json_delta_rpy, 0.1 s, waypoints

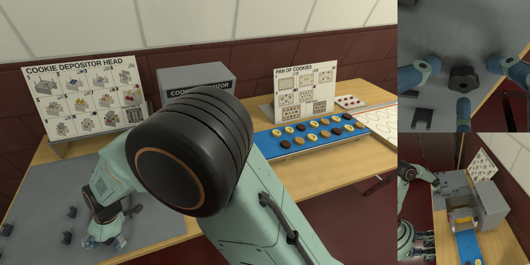R 284 422 807, -7 30 -95, -96 24 15, 56, tips 0 -36 147, 31 18 147, -31 18 147. Base. Camera 56 186 1437, 68 -21 -70, -29 -96 0

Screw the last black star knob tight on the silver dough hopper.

{"arm": {"position": {"x": -0.2, "y": 0.1, "z": -0.1}, "rotation": {"roll": 0.0, "pitch": 0.0, "yaw": -0.3}, "grip": 0.31, "thumb": {"thumb_x": 0.0, "thumb_y": 6.0, "thumb_z": 0.0}, "index": {"index_x": -5.0, "index_y": -3.0, "index_z": 0.0}, "middle": {"middle_x": 4.0, "middle_y": -2.0, "middle_z": 0.0}}, "base": {"forward": -0.5, "left": -0.3, "turn_left": -0.1}}
